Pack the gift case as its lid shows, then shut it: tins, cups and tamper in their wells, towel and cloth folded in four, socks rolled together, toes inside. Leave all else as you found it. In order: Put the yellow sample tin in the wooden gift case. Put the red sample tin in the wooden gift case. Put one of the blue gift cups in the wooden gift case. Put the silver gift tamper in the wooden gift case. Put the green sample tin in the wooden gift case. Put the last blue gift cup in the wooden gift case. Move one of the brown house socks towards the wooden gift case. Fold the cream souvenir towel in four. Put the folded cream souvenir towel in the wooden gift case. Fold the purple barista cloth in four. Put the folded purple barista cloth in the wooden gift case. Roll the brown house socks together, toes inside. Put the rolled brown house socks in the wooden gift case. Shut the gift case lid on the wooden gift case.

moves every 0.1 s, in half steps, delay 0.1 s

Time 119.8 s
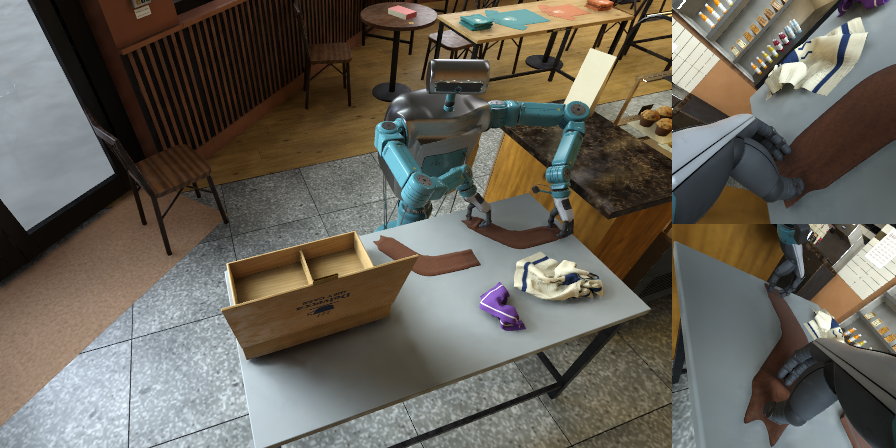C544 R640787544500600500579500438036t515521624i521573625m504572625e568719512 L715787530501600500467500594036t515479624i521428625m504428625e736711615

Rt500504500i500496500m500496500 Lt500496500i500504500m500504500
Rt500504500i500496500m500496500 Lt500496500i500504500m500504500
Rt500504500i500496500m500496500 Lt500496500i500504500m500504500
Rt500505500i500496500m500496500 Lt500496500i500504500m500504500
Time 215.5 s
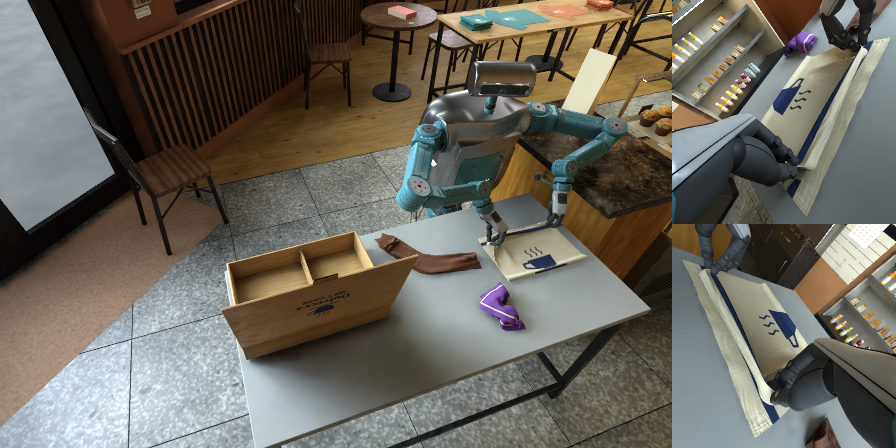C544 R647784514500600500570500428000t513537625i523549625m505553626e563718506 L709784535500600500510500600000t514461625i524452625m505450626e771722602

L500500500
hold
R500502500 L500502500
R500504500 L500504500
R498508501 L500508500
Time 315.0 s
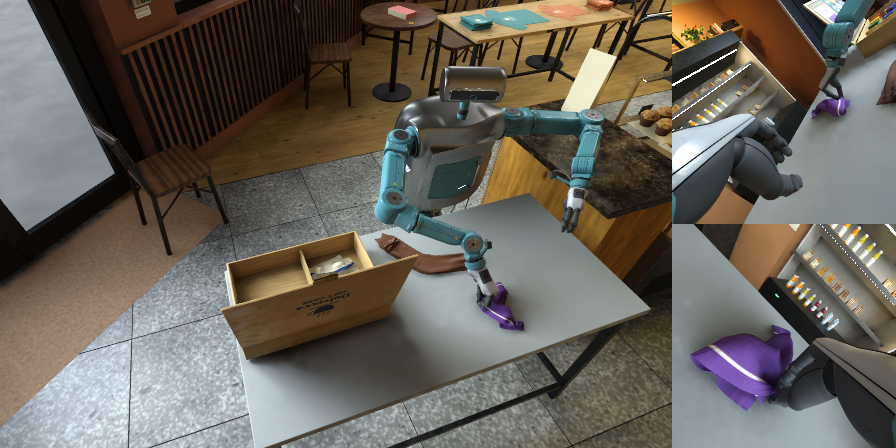C544 R621787447502600497540496408000t515536626i519550625m505549625e543723495 L699753501489594468531534588030t515475624i521431626m504431625e746713602

R511472506500492500500
R517466510500486500500
R528462515500478500500
R534460520500470500500
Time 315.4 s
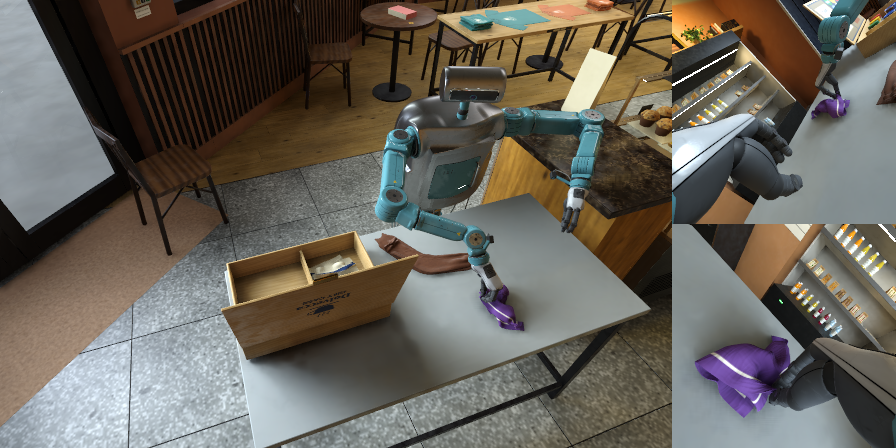C544 R624780448502600497547496412000t514536626i519550625m505549625e543720495 L699753501489594468531534588030t515475624i521431626m504431625e746713602

R537458522500466500500e509472496
R534462519500468500500
R525472513500476500500
R516482508500486500500
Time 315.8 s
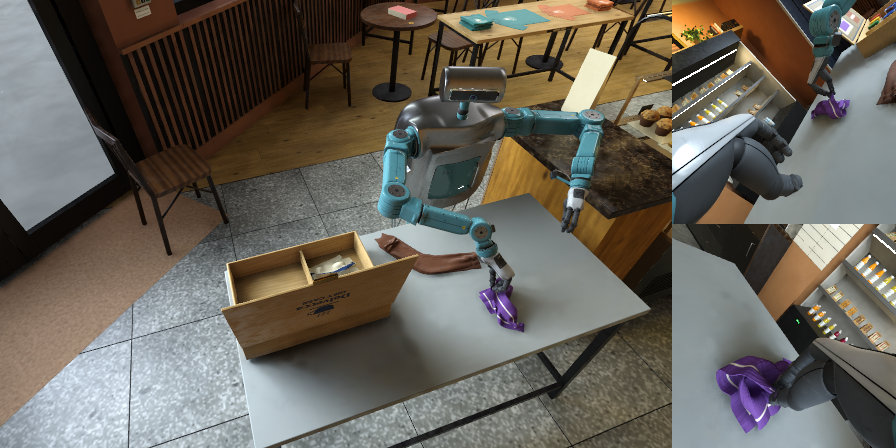C544 R632772452502600497566496425000t514535626i519549625m505548625e545715494 L699753501489594468531534588030t515475624i521431626m504431625e746713602

R508492503500494500500
hold
hold
hold
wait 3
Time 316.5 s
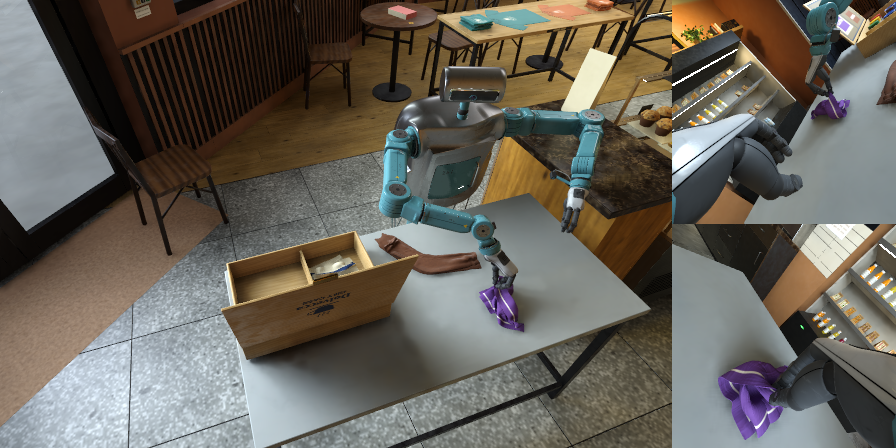C544 R633770453502600497569496428000t514535626i519549625m505548625e546714494 L699753501489594468531534588030t515475624i521431626m504431625e746713602

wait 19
R506498504500494500500
R513492510500490500500
R526484515500482500500
R536480520502474499500
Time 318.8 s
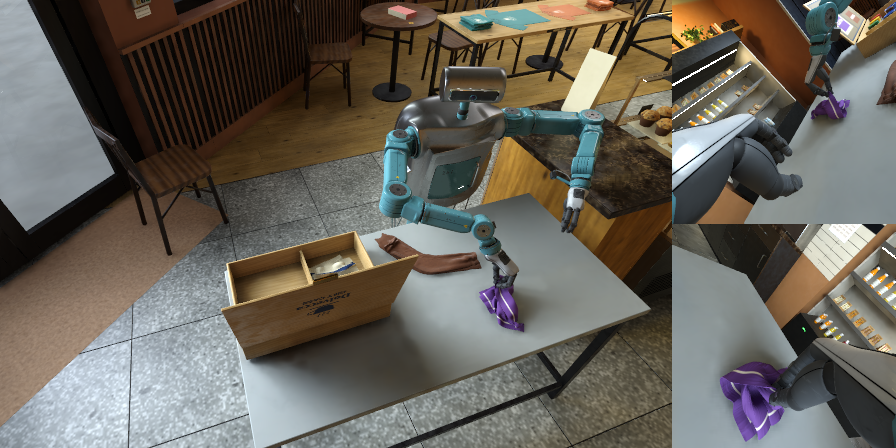C544 R634770454502600497571496429000t514535626i519549625m505548625e546714494 L699753501489594468531534588030t515475624i521431626m504431625e746713602

R542476524502468499500
R543478526500466500500
R546486527500468500500
R546498529500468500500e538500497
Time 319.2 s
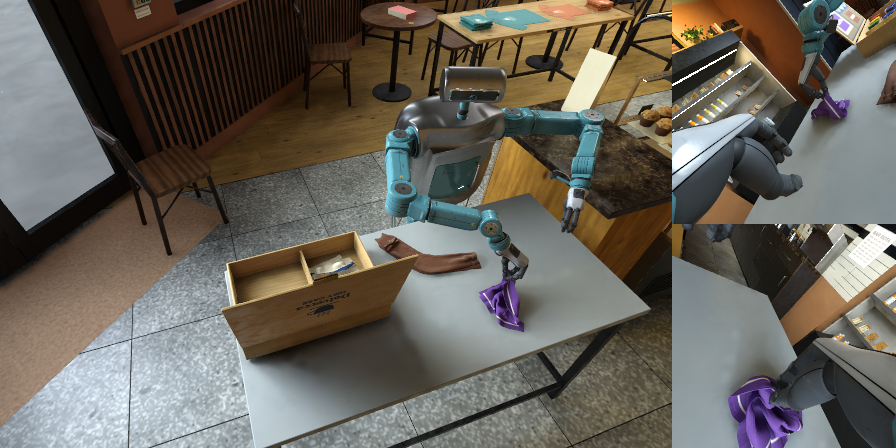C544 R643765459503600498585497448000t514535626i519549625m505548625e551713494 L699753501489594468531534589030t515475624i521431626m504431625e746713602

R547514530501470502500
R547524530501474502500
R547530530502474504500
R544532529502474504500
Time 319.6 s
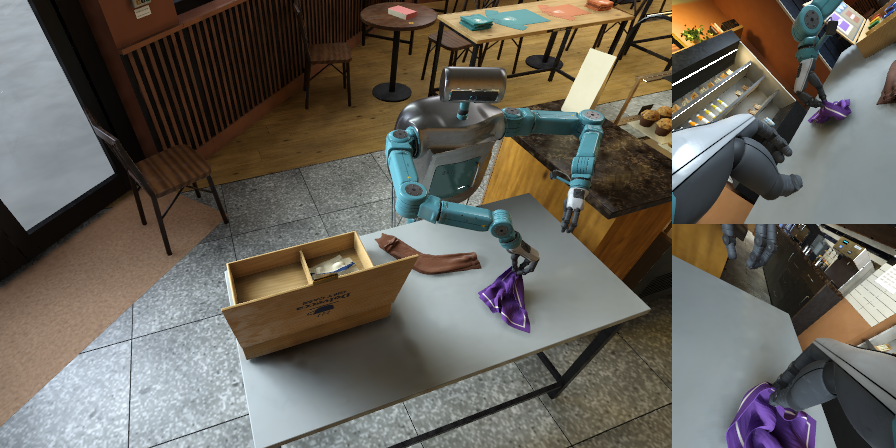C544 R653767465502600499595498467000t514535626i519549625m505548625e560715493 L699753501489594468531534589030t515475624i521431626m504431625e746713602

R541530526501478502500
R536530524501482502500
R530528520499484503500
R525528518500488504500
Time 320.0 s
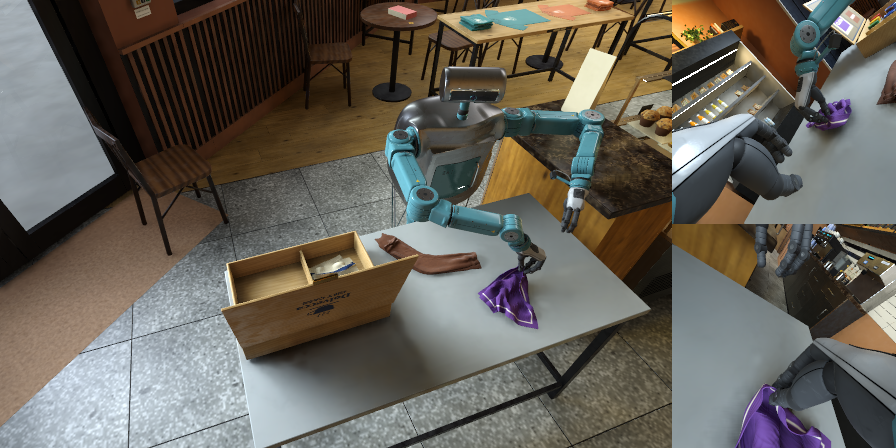C544 R662774471500600500599500484000t514535626i519549625m505548625e570720495 L699753501489594468531534589030t515475624i521431626m504431625e746713602

R522528517502490504500
R520528518502490504500
R519526516499490503500
R519524514499492503500
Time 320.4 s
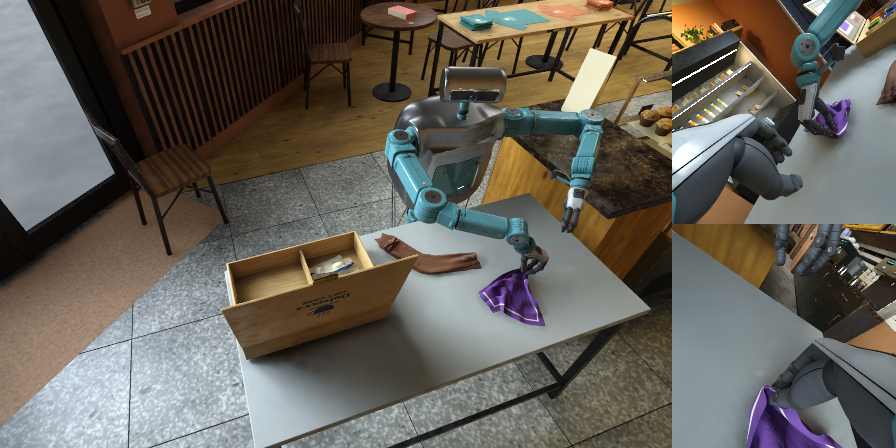C544 R667780475497600501600503493000t514535626i519549625m505548625e577723497 L699753501489594468531534589030t515475624i521431626m504431625e746713602

R515518511499494503500
R509510507501496502500
hold
R501502502
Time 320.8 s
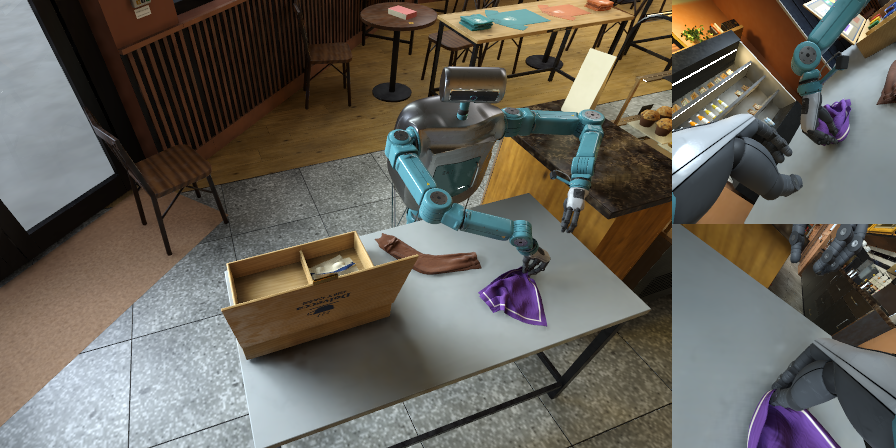C544 R670784477495600500600505497000t514535626i519549625m505548625e581726498 L699753501489594468531534588030t515475624i521431626m504431625e746713602

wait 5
Rt503525491i500488495m500496498
Rt502513495i501499499m500504499
Rt502498498i502512500m500514500
Rt502492499i502518501m500517501
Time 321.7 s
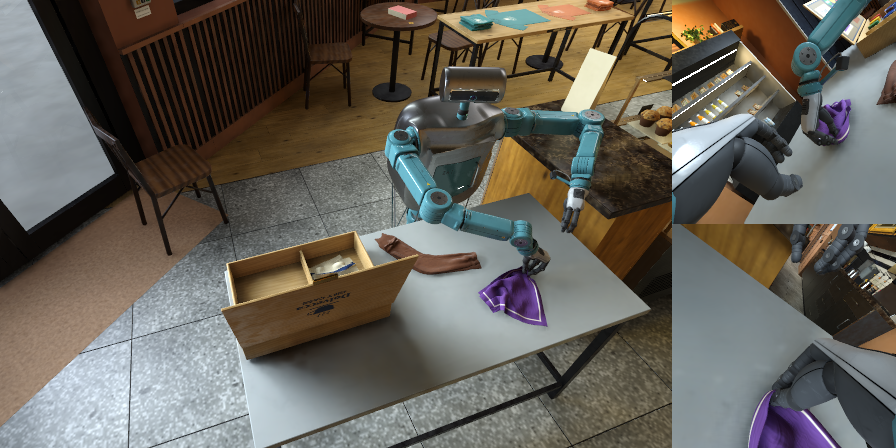C544 R670784477495600500600505497000t513535626i519549625m504549625e581726498 L699753501489594468531534588030t515475624i521431626m504431625e746713602

Rt501489499i501515499m500516501
Rt500492500i501511500m500508501
Ri500504500m500503500
hold
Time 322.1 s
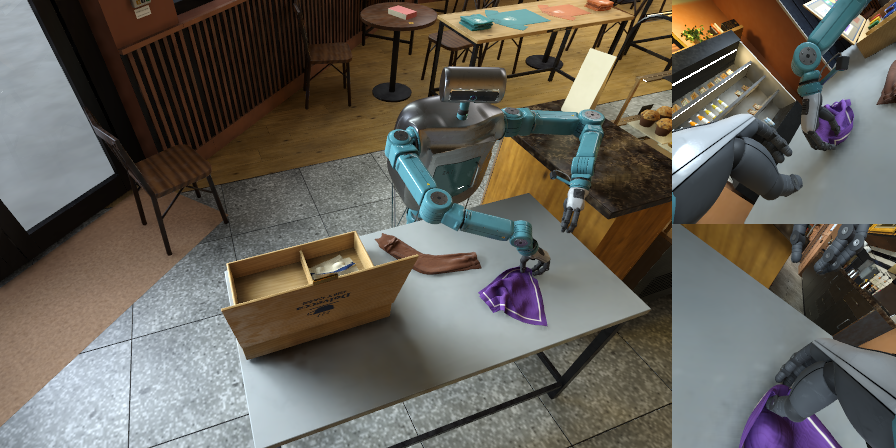C544 R670784477495600500600505497023t515528624i521565625m504567625e581726498 L699753501489594468531534588030t515475624i521431626m504431625e746713602

hold
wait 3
R502496499
R503492501
R505484502e504484498
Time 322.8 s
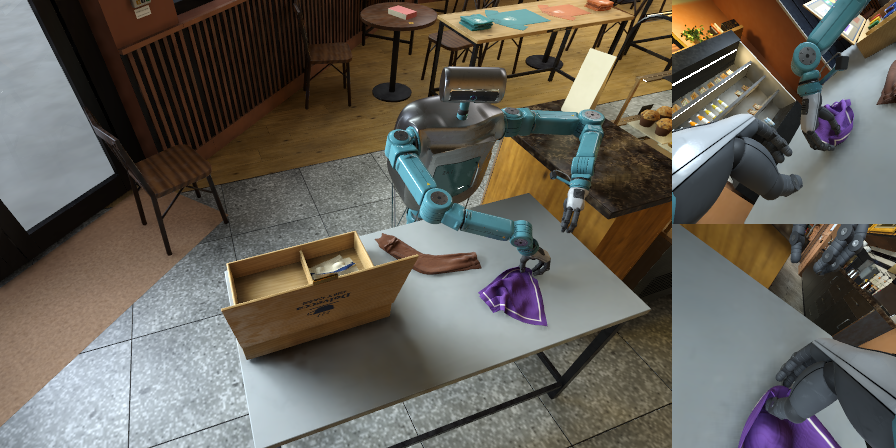C544 R670784477495600500600505497027t515526624i521568625m504568625e581726498 L699753501489594468531534588030t515475624i521431626m504431625e746713602

R506476504
R505470502
R498468501499504498500
R482462494499510492500
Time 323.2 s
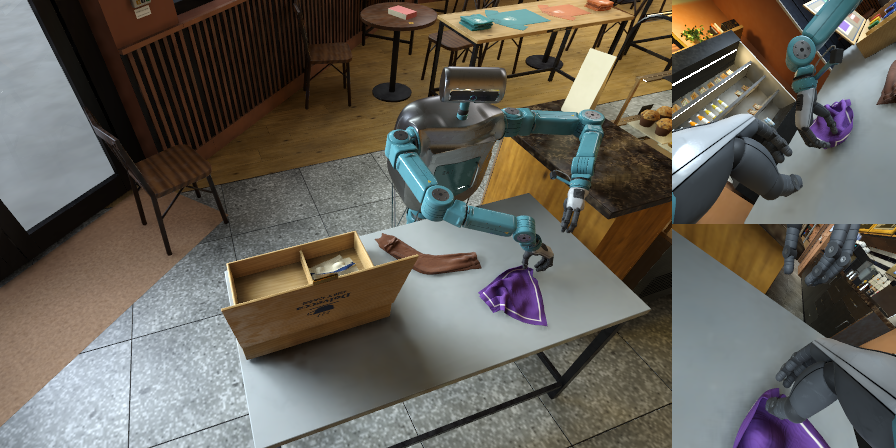C544 R671778478495600500600505497027t515526624i521568625m504568625e582722498 L699753501489594468531534588030t515475624i521431626m504431625e746713602

R464456487499514487500
R449454482498518486500
R440458479498522484500
R429474475498524484500e403484490
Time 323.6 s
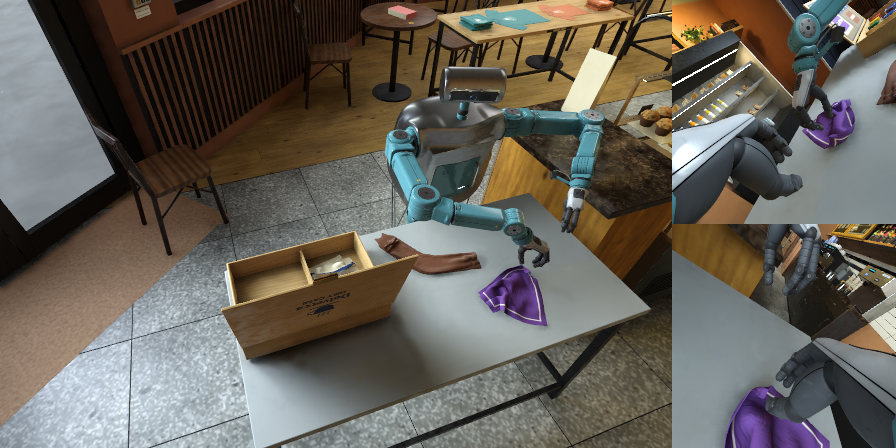C544 R663769475504600499599495485027t515526624i521568625m504568625e570718495 L699753501488594467531535588030t515475624i521431626m504431625e746713602

R419488471498522486500e402490497
R412500469497522488500
R407508469496522491500
R405510468496522491500
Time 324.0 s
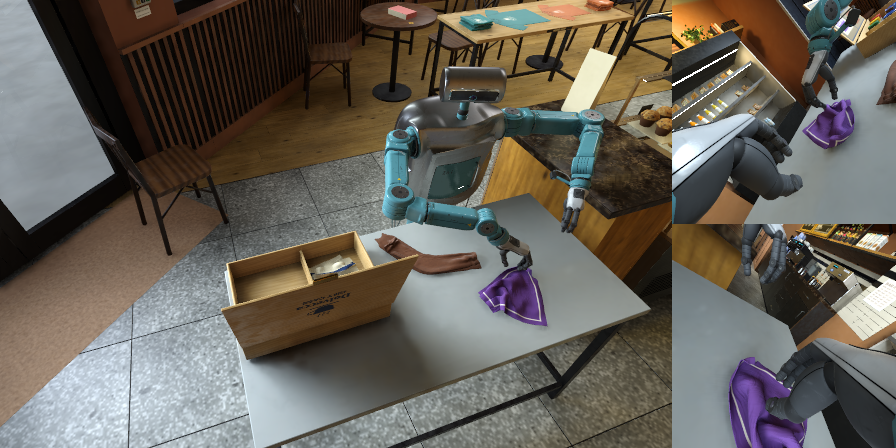C544 R646767469514599494594485469027t515526624i521568625m504568625e548716494 L699753501488594467531535588030t515475624i521431626m504431625e746713602

R406508467496522491500
R409508468496522491500
R419508471496520491500e428506530
R440508479498514494500
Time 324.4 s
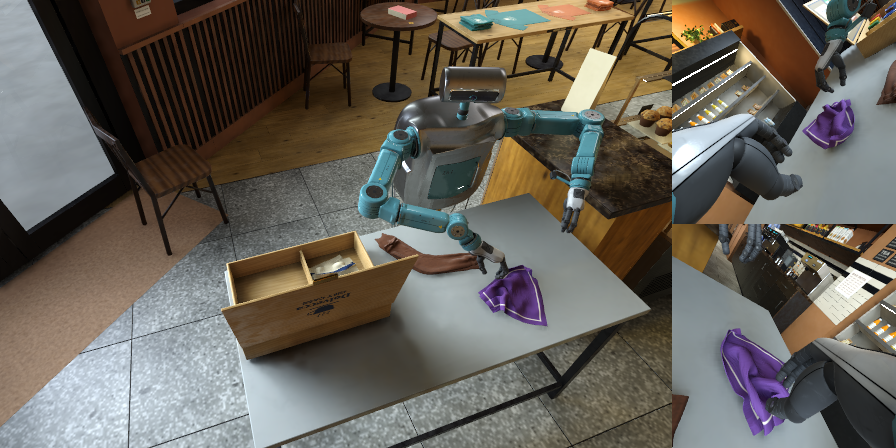C544 R626768462520597488586477455027t515526624i521568625m504568625e529719499 L699753501488594467531535588030t515475624i521431626m504431625e746713602

R462504487498510496500
R482502492
hold
hold
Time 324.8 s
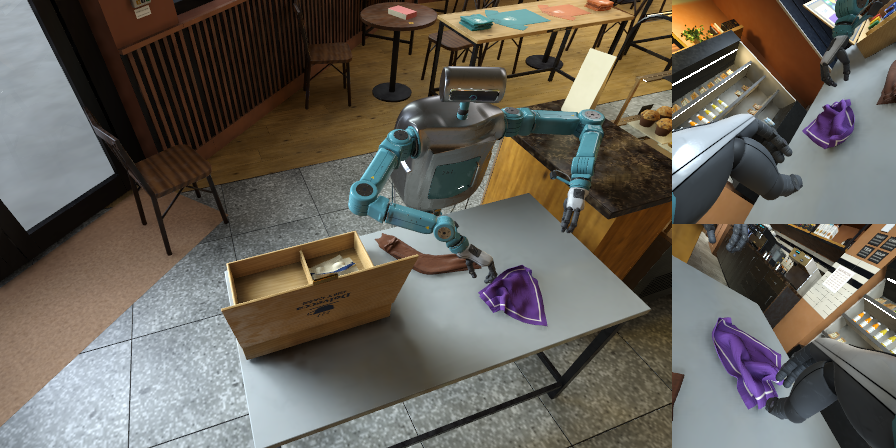C544 R619769459522596486582474450027t515526624i521568625m504568625e521720503 L699753501488594468531534588030t515475624i521431626m504431625e746713602

hold
L491504493502500499500t501502500i500498500m500498500
L480510482506500498500t501508500i500492500m500493500
L466520471509502496500t500509500i500491500m500491500e492492443
L452528463513504495500t500507500
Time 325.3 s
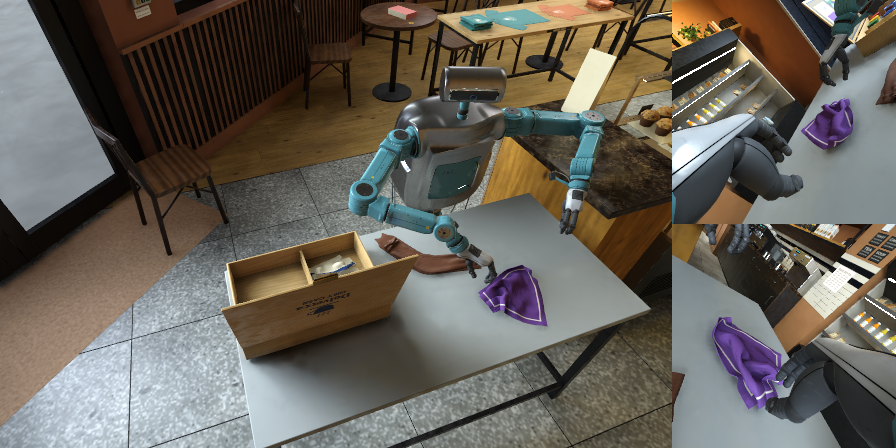C544 R619769459522597486583474450027t515526624i521568625m504568625e521720503 L697754500489595469532533589035t515478624i521428626m504428625e746713599

L448530459515502494500m500497500
L446530457515502494500
L446530457515504494500
L446530459515504494500
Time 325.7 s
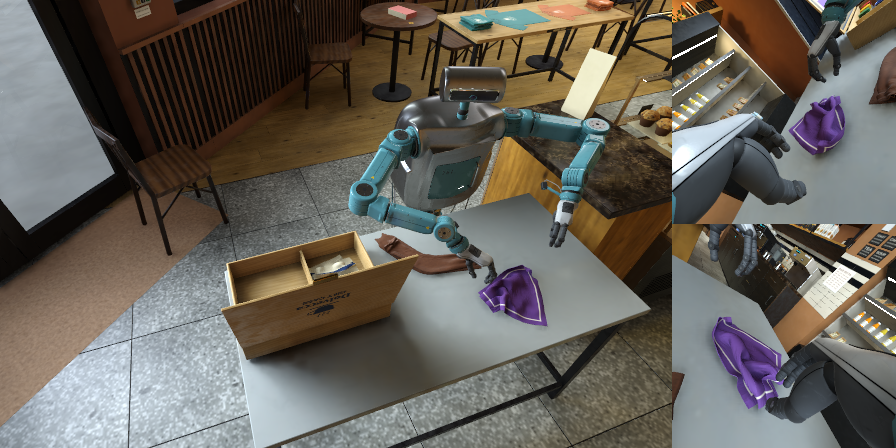C544 R619769459522597486583474450027t515526624i521568625m504568625e521720503 L686761492493598480535522591048t515484624i521422626m504422625e742712582

L449532460513502495500
L452534461513502495500e458500431
L460536467513502495500
L470538474511500495500
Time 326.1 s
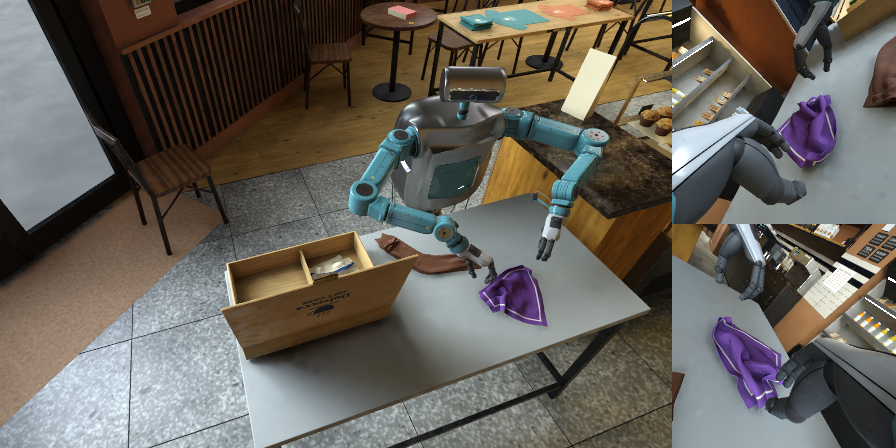C544 R619769459522597486583474450027t515526624i521568625m504568625e521720503 L677767484496599489537512592048t515484624i521422626m504422625e733713565

L477542481511500495500
L482540483509500496500
L489534489
L496528495502500499500
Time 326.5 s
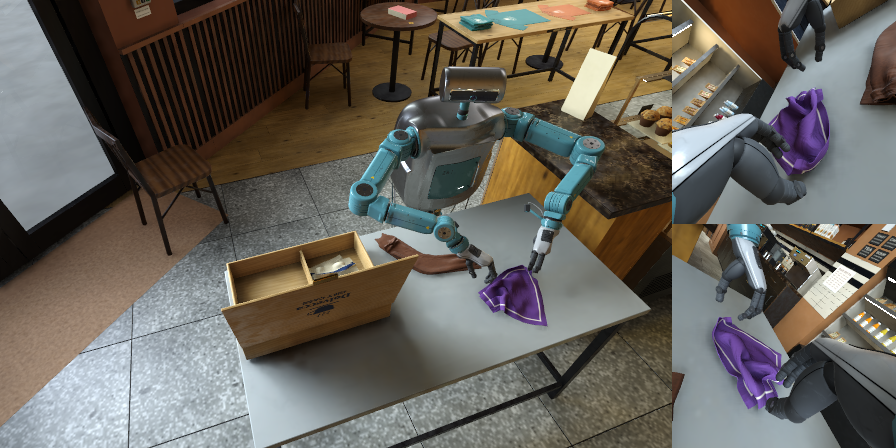C544 R619769459522597486583474450027t515526624i521568625m504568625e521720503 L671775479499600498538502592048t515484624i521422626m504422625e726715556

L500524500
L500524500
L500520500
L500512500
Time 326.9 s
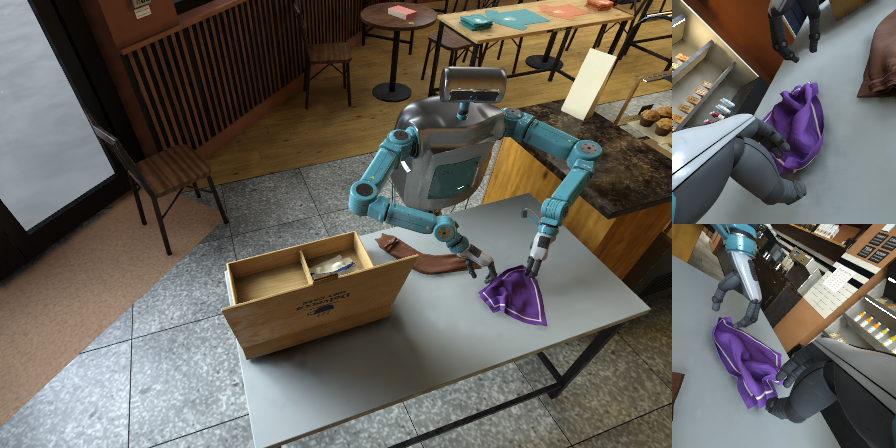C544 R619769459522597486583474450027t515526624i521568625m504568625e521720503 L670782478500600500538500592048t515484624i521422626m504422625e725718555

hold
L500502500
hold
hold
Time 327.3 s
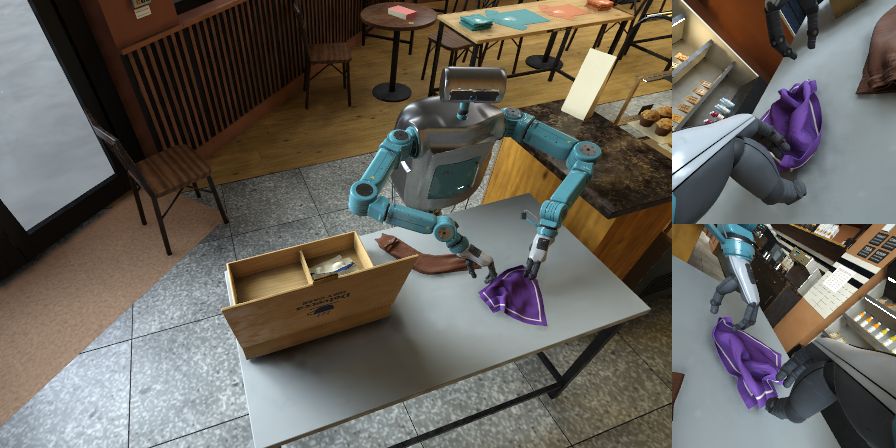C544 R619769459522597486583474450027t515526624i521568625m504568625e521720503 L669784478500600500538500592048t515484624i521422626m504422625e724719555

Lt500496500i500504500m500503500
Lt500494500i500506500m500505500
Li500506500m500505500
Lt500495500i500507500m500505500
Lt500496500i500507500m500505500
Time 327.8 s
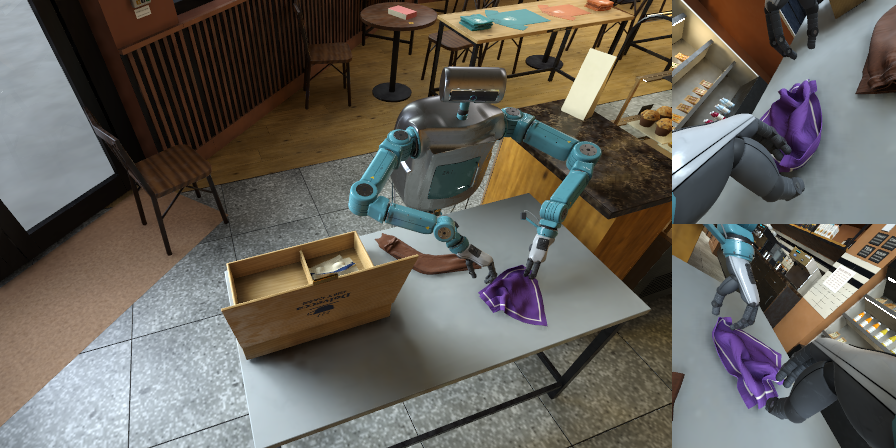C544 R619769459522597486583474450027t515526624i521568625m504568625e521720503 L669784478500600500538500592037t515479624i521428626m504426625e724719555

Lt500496500i500507500m500505500
Lt500496500i500507500m500505500
Lt500496500i500507500m500505500
Lt500496500i500507499m500505500
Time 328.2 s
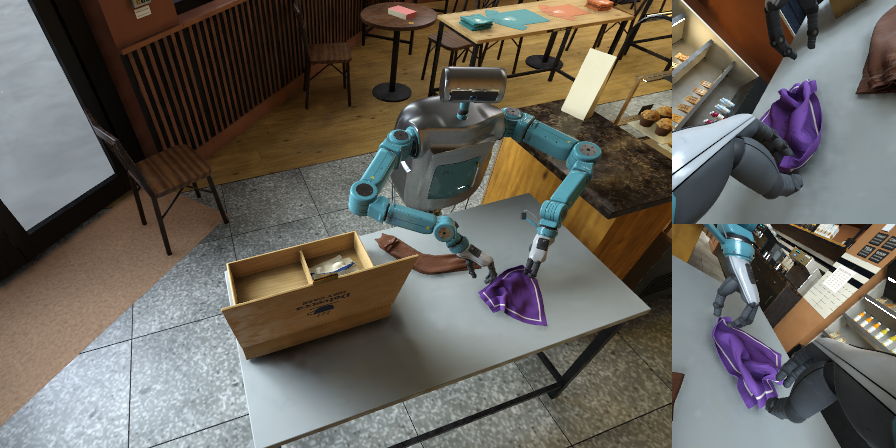C544 R619769459522597486583474450027t515526624i521568625m504568625e521720503 L669784478500600500538500592027t515475624i521435626m504432625e724719555

Lt500495500i500507499m500505500
Lt500495500i500506500m500505500
Lt500495500i500505500m500505500
Lt500495500i500505500m500505500
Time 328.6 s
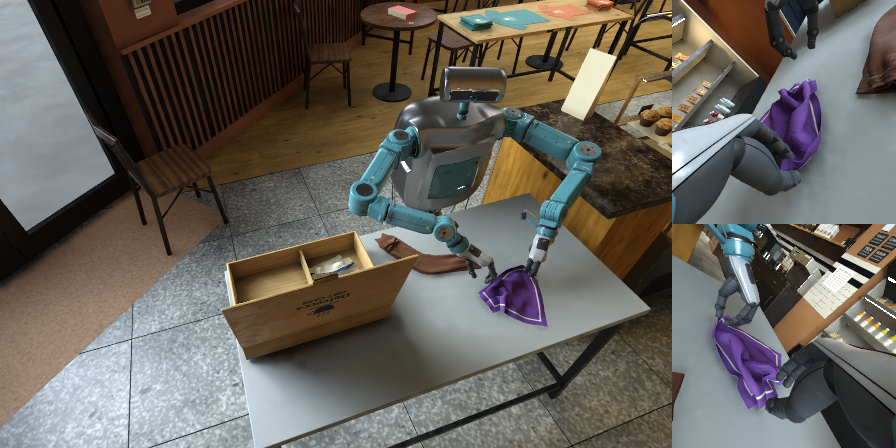C544 R619769459522597486583474450027t515526624i521568625m504568625e521720503 L669784478500600500538500592013t516469625i521444626m504439625e724719555

Lt499495500i500506500m500505500
Lt499495500i500505499m500505500
Lt500495500i500505499m500505500
Lt500494500m500505500
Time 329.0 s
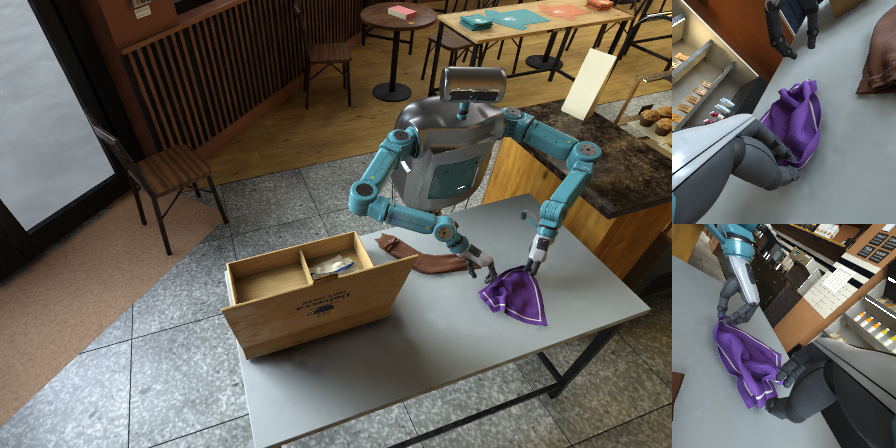C544 R619769459522597486583474450027t515526624i521568625m504568625e521720503 L669784478500600500538500592002t515464625i522450625m504445625e724719555

Lt500493500m500505500
Lt500491499m500505500
Lt501492498i499505498m500501499
Lt502485495i498511496m500504498
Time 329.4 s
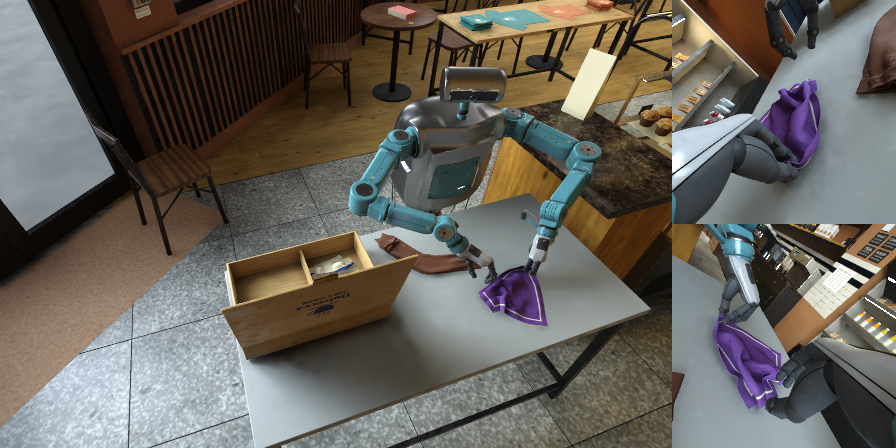C544 R619769459522597486583474450027t515526624i521568625m504568625e521720503 L669784478500600500538500592000t514462626i522449626m504450626e724719555

Lt503478491i497515493m500507496
Lt503475490i497517492
hold
Li497516493
hold
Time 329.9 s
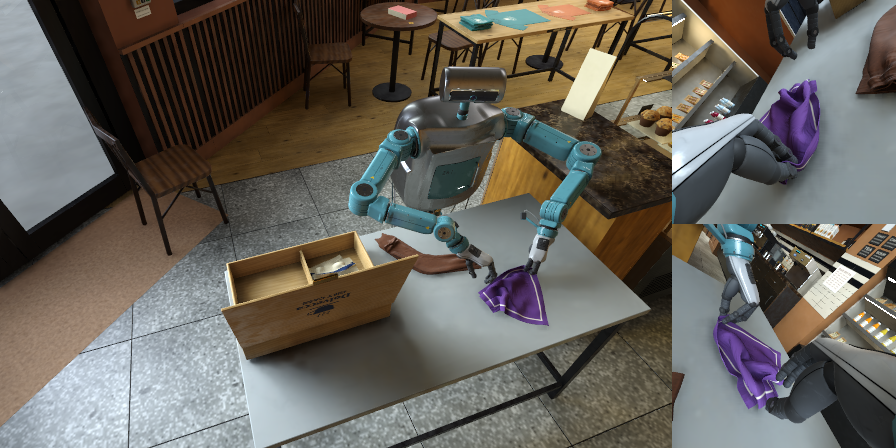C544 R619769459522597486583474450027t515526624i521568625m504568625e521720503 L669784478500600500538500592000t514461625i522450625m503450625e724719555

hold
hold
hold
L501496502498498501500
L502490506496498502500
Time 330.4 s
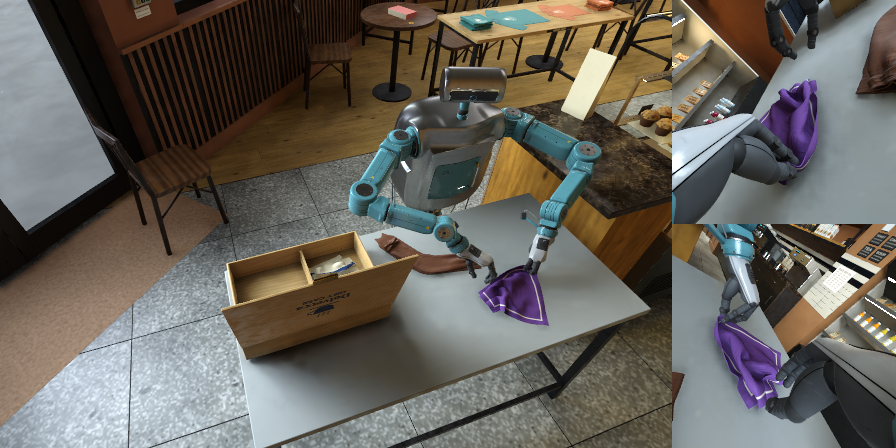C544 R619769459522597486583474450027t515526624i521568625m504568625e521720503 L669784478500600500538500592000t513461625i523452625m503450625e724719555

L503482512493496503500
L502476516489492505500
L504476524486488503500e526496531
L503480533484484504500e527502534
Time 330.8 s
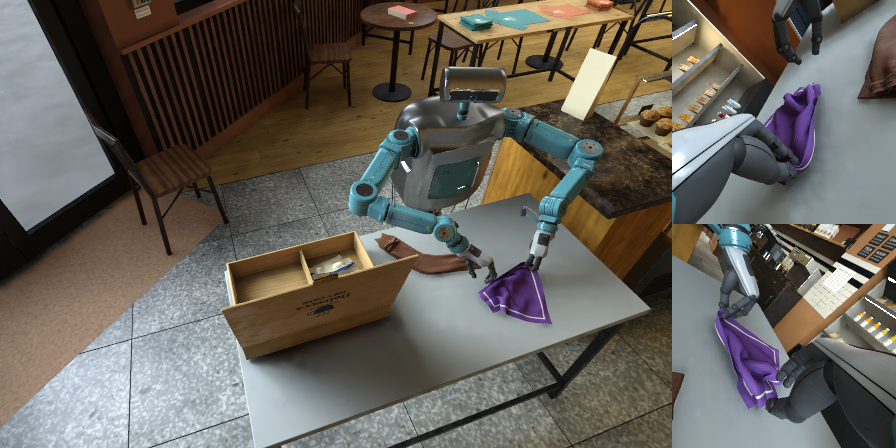C544 R619769459522597486583474450027t515526624i521568625m504568625e521720503 L670780480498600494535506594000t513461625i523452625m503450625e728719559

L502480542484482504500
L500482548484480504500
L500484548486480503500
L500486543486482503500
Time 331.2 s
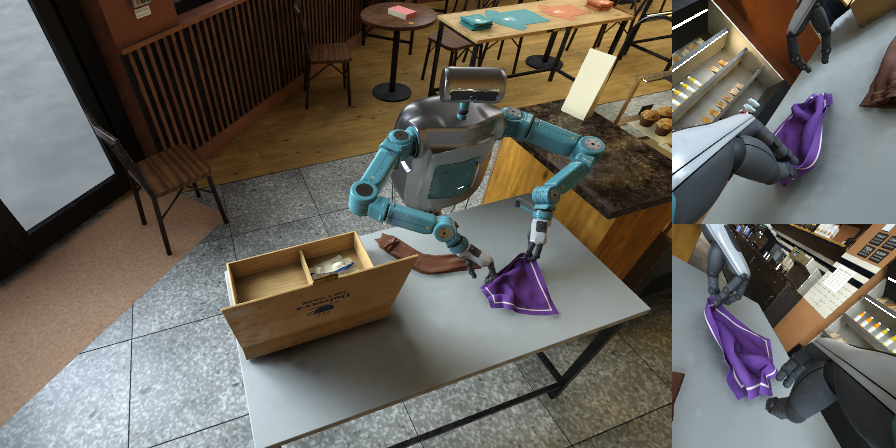C544 R619769459522597486583474450027t515526624i521568625m504568625e521720503 L670776488497598482522518596000t513461625i523452625m503450625e733721567

L500488530490486502500
L499492520494492500500
L501496508498496501500
hold
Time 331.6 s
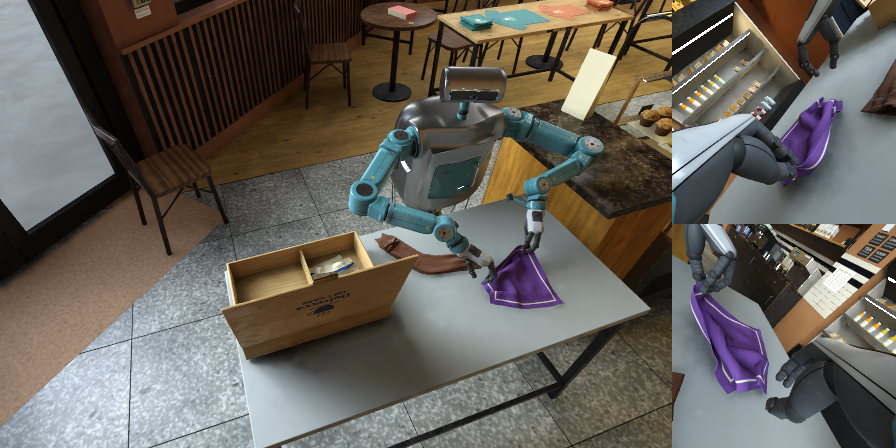C544 R619769459522597486583474450027t515526624i521568625m504568625e521720503 L670773495497597475512525596000t513460625i523452625m503450625e736724571

L500500500500500500500
hold
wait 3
L498502501
hold
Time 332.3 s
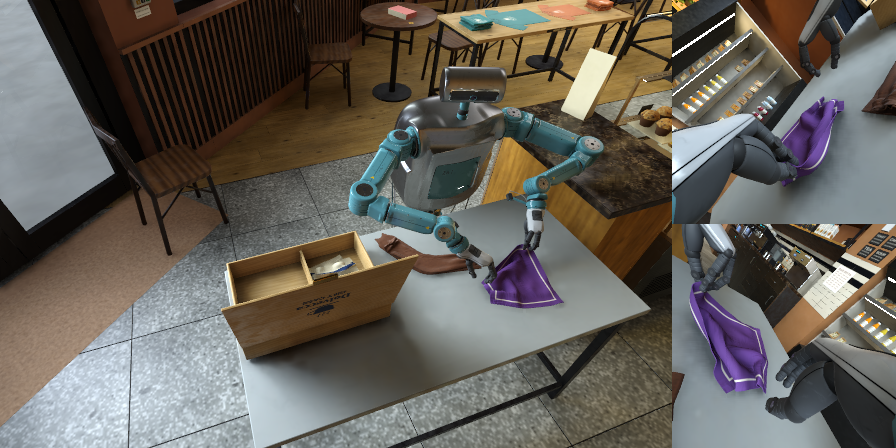C544 R619769459522597486583474450027t515526624i521568625m504568625e521720503 L671773496497597474511526596000t513460625i523452625m503450625e736724572

hold
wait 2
R503502501501494502500t500503500i500498500m500499500
R503502503502486504500t501509498i500494499m500497499
R505504507502478506500t500504500i500498500m500499500
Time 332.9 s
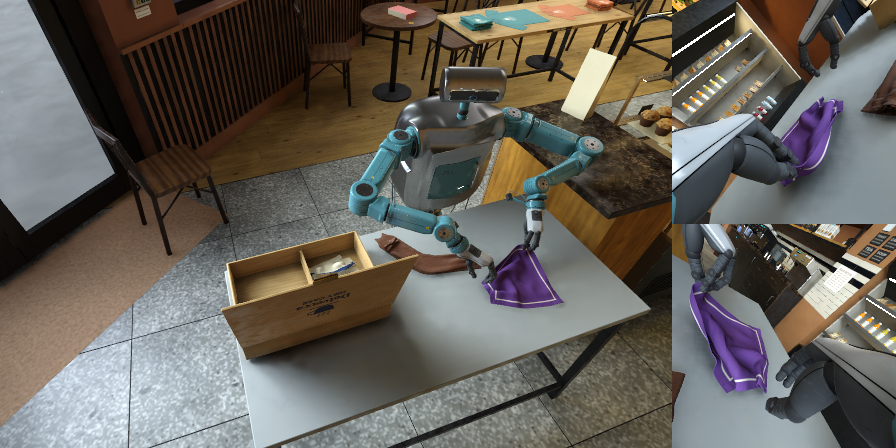C544 R619769459522597486583474450027t515526624i521568625m504568625e521720503 L670773496497597474511526596000t513460625i523452625m503450625e736724572

R508504508500472506500t500499500m500499500
R509506507501468508500
R509506507501466508500
R510506509501464508500
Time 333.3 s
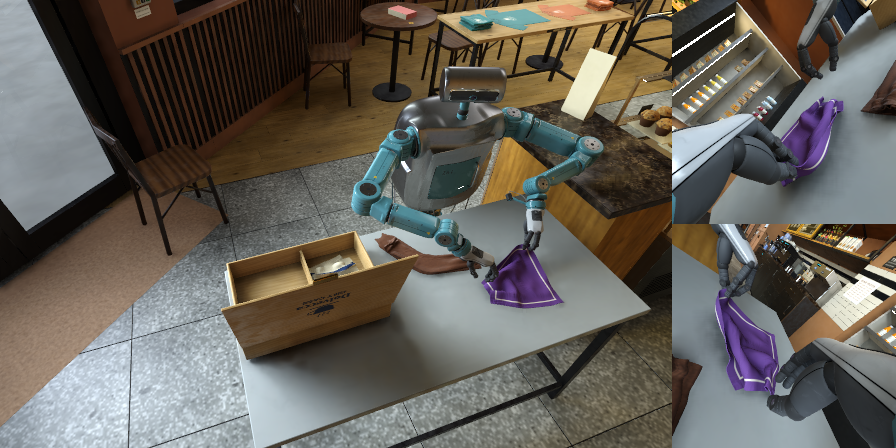C544 R620771461519598492592479468021t515529624i521565625m504566625e524718501 L670773496497597474511526596000t513460625i523452625m503450625e736724572

R508506510502466510500
R508506510502466510500e529504490
R508506510501466508500e532502489
R508506510501466508500
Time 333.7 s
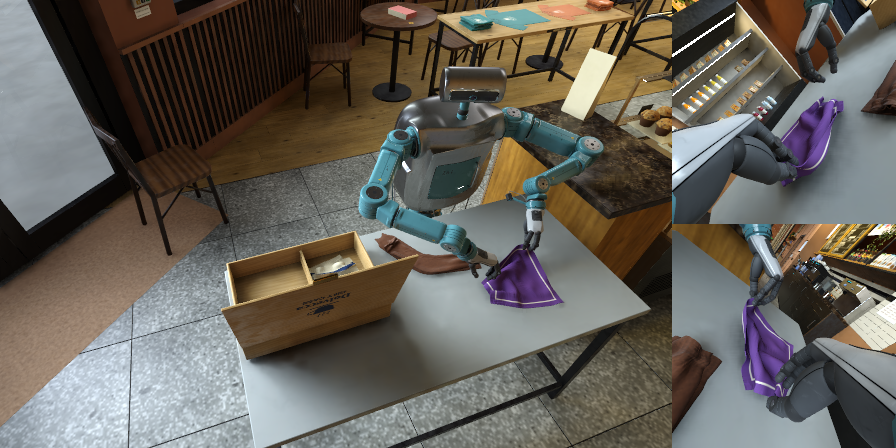C544 R622772463514599497599486492022t515528624i521565625m504566625e530720499 L670773496497597474511526596000t513460625i523452625m503450625e736724572

R511508511501466508500
R513510512500464506500
R513514512500464504500
R513516512498466505500
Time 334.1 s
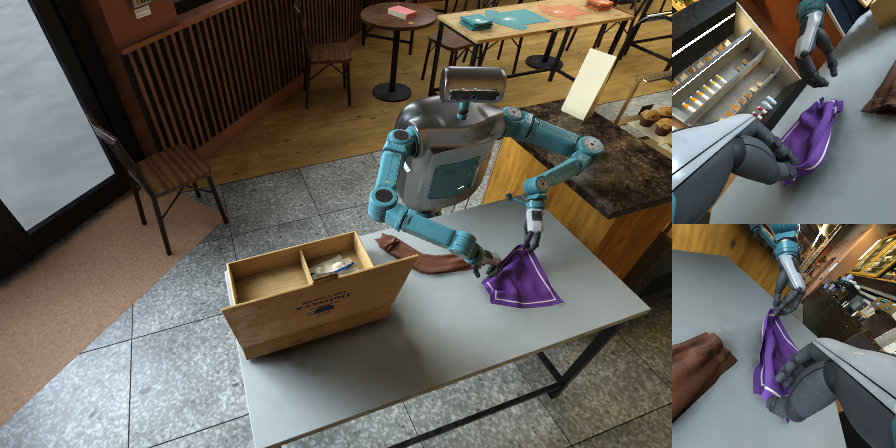C544 R624773465509600501598491515022t515528624i521565625m504566625e538722496 L670773496497597474511526596000t513460625i523452625m503450625e736724572

R513518512498466505500
R514520514498466505500
R514518514498466505500
R514518514498466505500
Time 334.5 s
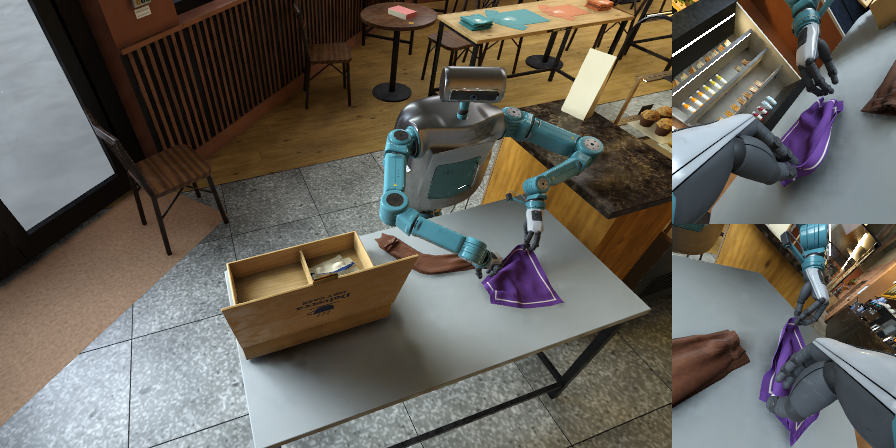C544 R627777468505600502590495543022t515528624i521565625m504566625e547725495 L670773496497597474511526596000t513460625i523452625m503450625e736724572

R515518511497466503500e549500497
R513520512497468503500
R513518510497472503500
R509518505499482503500
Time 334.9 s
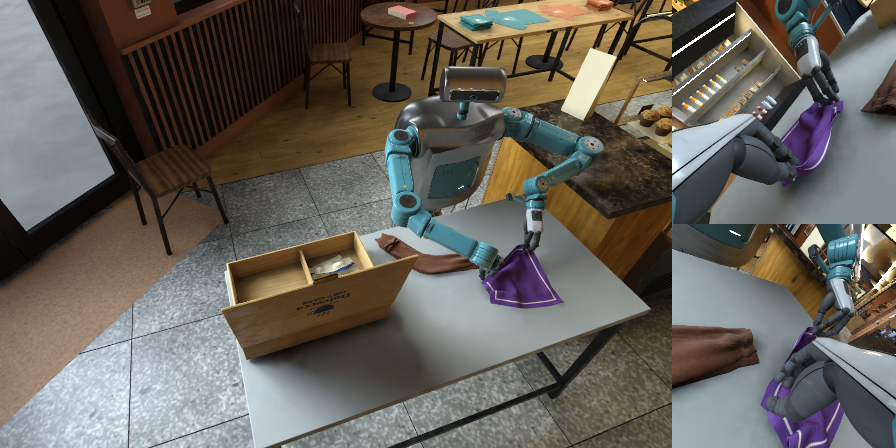C544 R630781471502600501577498564022t515528624i521565625m504566625e557725494 L670773496497597474511526596000t513460625i523452625m503450625e736724572

R504518500499492503500
R502520499
R502520499
R502514499
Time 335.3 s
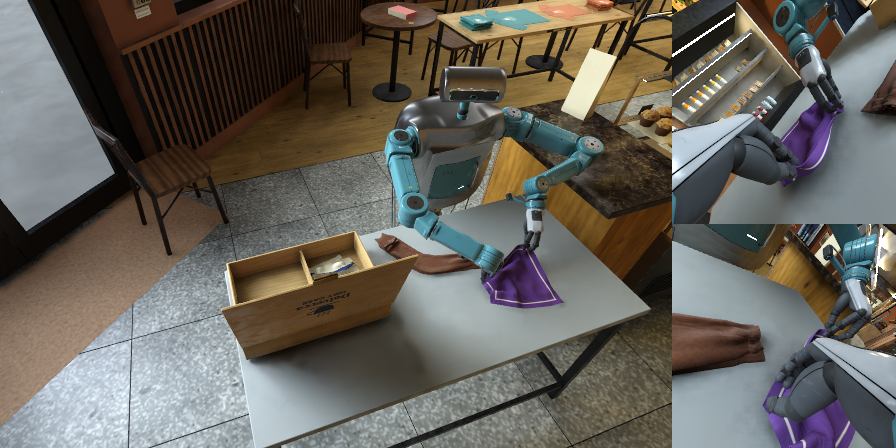C544 R631785471500600500571500571022t515528624i521565625m504566625e562727495 L670773496497597474511526596000t513460625i523452625m503450625e736724572

R502508499
hold
R499504498
L499502498
hold
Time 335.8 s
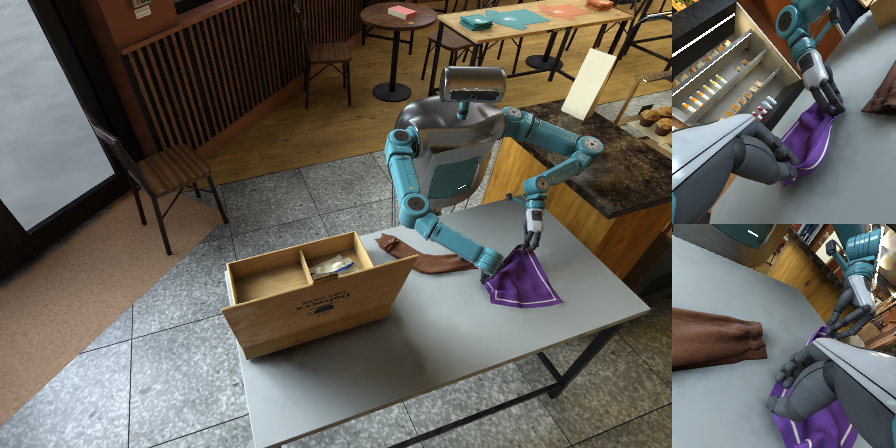C544 R631787471500600500571500571022t515528624i521565625m504566625e563728495 L670773496497597474511526596000t513460625i523452625m503450625e736724572

Rm499500500
Rt499500501
Rt500504500i500495500m500495500
hold
Rt500505500i500495500m500495500
Rt500504500i500494500m500495500
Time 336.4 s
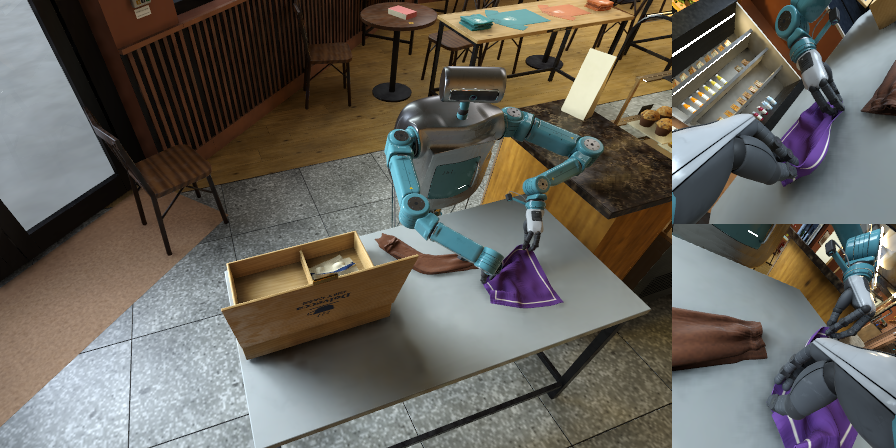C544 R631787471500600500571500571015t516531624i521561625m504562625e563728495 L670773496497597474511526596000t513460625i523452625m503450625e736724572

Rt500504500m500495500
Rt500505500i500493500m500495500
Rt500505500i500492499m500495500
Rt500506500i500492499m500495500
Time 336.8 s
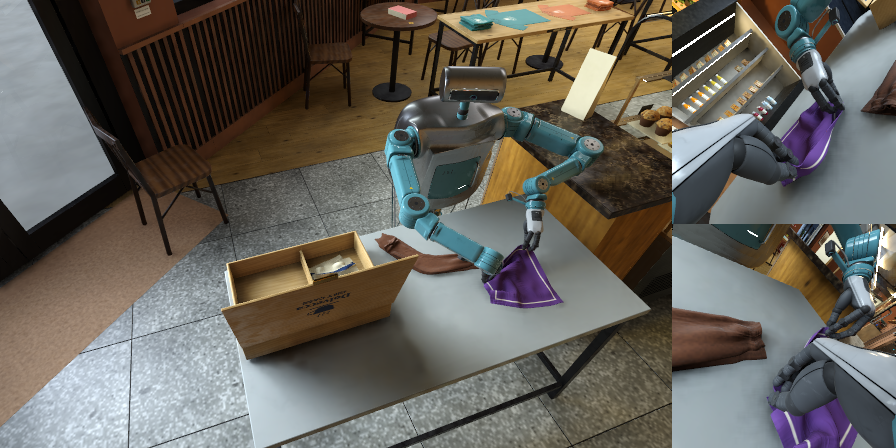C544 R632787471500600500571500571007t515534625i521557627m504556625e563728495 L670773496497597474511526596000t513460625i523452625m503450625e736724572

Rt500506500i500492498m500495500
Rt500506500i500493498m500495500
Rt500507500m500495500
Rt500507499m500496500
